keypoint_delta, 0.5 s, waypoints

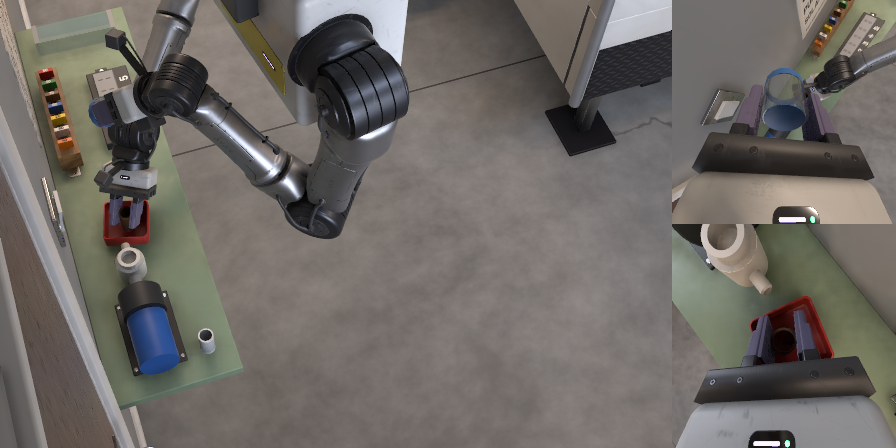R -363 1756 1086, -13 72 -68, -98 0 19, 26. L -323 1389 1065, -67 69 27, 66 37 66, 49. Base. Camera 1803, 2 85 52, 100 -2 0

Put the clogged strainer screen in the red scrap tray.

R500504500514500497486500503 L500500500495497495505503505 B500500500
